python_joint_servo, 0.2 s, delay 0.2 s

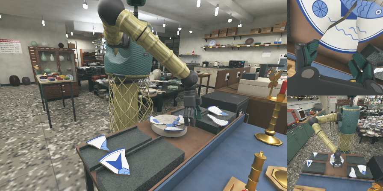R joints 100 31 47 98 81 45 -121, 784 -140 883, 21 5 -98, -20 98 0, 96. Torso joints 800. Base. Camera 1130 -771 1213, -75 61 -28, 63 78 2
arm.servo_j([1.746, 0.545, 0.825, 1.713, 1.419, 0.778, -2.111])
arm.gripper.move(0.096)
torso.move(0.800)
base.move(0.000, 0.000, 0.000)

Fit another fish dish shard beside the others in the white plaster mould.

arm.servo_j([1.729, 0.550, 0.839, 1.706, 1.412, 0.783, -2.125])
arm.gripper.move(0.085)
torso.move(0.801)
